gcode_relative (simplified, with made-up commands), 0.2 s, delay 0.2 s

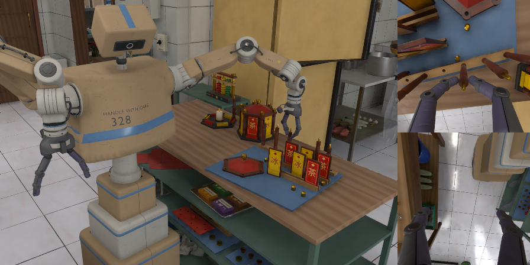R 289 -372 243, 0 0 -100, 0 100 0, 126, tips 0 -74 146, 0 74 147. L 342 647 126, 0 0 -100, -98 19 0, 17, tips 0 17 146, 0 -17 146. Base. Camera 1245 -744 790, -68 63 -38, 68 74 1

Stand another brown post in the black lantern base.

T2 G91 G1 X0.0 Y0.0 Z0.0 A0.0 B0.0 C0.0 S0.1
T2 M100 (index) 0.0 1.5 -0.9
